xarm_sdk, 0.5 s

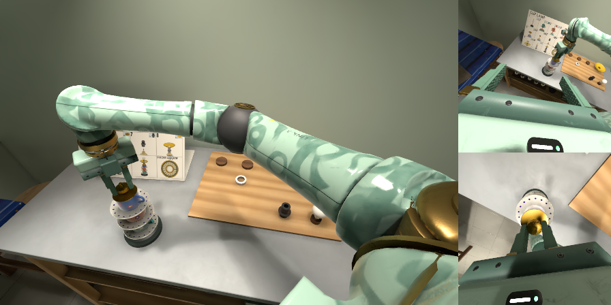R 559 -56 209, 0 1 -100, -7 -100 -1, 27. L 385 279 469, 70 -48 -53, -56 -83 1, 110. Base. Head -39 40. Camera 134 -53 598, 59 -48 -64, -63 -78 0
right.set_servo_cartesian([559.1, -55.9, 209.5, -179.4, 0.3, -4.1])
right.set_gripper_position(208)
left.set_servo_cartesian([385.0, 278.7, 468.8, 179.4, -58.0, -33.5])
left.set_gripper_position(850)
base.move(0.0, 0.0, 0.0)
head.move(-39.0, 40.0)

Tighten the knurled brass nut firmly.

right.set_servo_cartesian([560.7, -58.0, 208.8, -180.0, 0.4, -67.9])
right.set_gripper_position(0)
left.set_servo_cartesian([385.4, 278.1, 468.9, 179.4, -58.0, -33.5])
